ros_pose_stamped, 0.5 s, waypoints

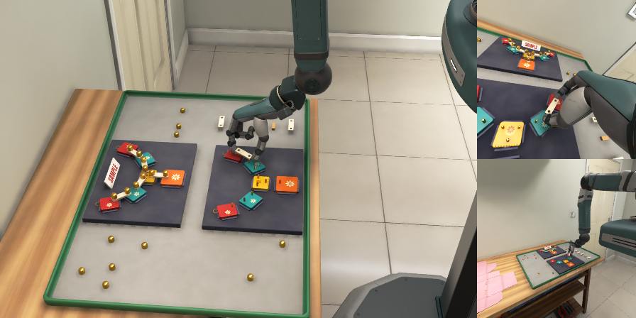R 524 -3 52, 14 28 -95, 89 -45 0, 24, tips 15 19 124, 15 73 125, 6 44 67. Base. Camera 429 1045 945, 8 -75 -66, -100 -10 -1
pose: {position: {x: 0.5243, y: -0.0032, z: 0.0518}, orientation: {x: -0.840, y: -0.518, z: -0.137, w: 0.083}}
gripper: {position: 0.0241}
thumb: {thumb_x: 0.0149, thumb_y: 0.0191, thumb_z: 0.1242}
index: {index_x: 0.0147, index_y: 0.0728, index_z: 0.1252}
middle: {middle_x: 0.0064, middle_y: 0.0436, middle_z: 0.0670}
base: {forward: 0.0000, left: 0.0000, turn_left: 0.000}

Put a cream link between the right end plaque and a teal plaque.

pose: {position: {x: 0.5243, y: -0.0020, z: 0.0510}, orientation: {x: -0.841, y: -0.517, z: -0.138, w: 0.084}}
gripper: {position: 0.0092}
thumb: {thumb_x: 0.0152, thumb_y: 0.0244, thumb_z: 0.1236}
index: {index_x: 0.0152, index_y: 0.0685, index_z: 0.1244}
middle: {middle_x: 0.0064, middle_y: 0.0436, middle_z: 0.0669}
